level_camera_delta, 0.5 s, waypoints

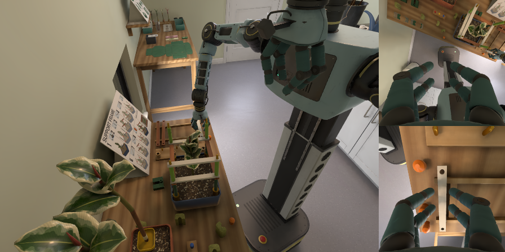R 20 789 904, 0 100 0, -99 0 -12, 26, tips 19 -21 131, 19 21 131, -19 21 131, -19 -21 131. L 183 210 374, 0 100 0, -45 0 89, 30, tips 19 23 131, 19 -23 131, -19 -23 131, -19 23 131. Base. Camera 834, -4 65 76, 100 6 0

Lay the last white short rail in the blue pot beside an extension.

R500520500500500500499i500499500m500499500r500500500 L500500500500500500499t500500499i500500500m500500500r500500500 B500500500
